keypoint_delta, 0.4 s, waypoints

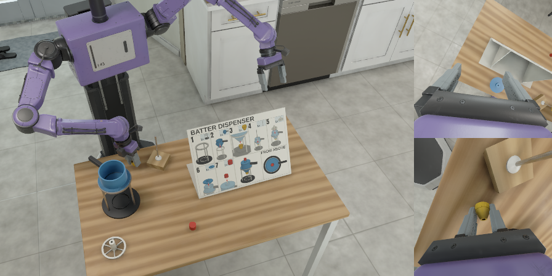R -319 1337 1089, 20 98 -7, 85 -20 -49, 31. L 280 1062 1286, 23 87 -44, -83 -6 -56, 94. Base. Camera 2132, 0 74 68, 100 0 0

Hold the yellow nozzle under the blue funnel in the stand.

R475513490564480551536484545 L500500500500500499500500500 B500500500
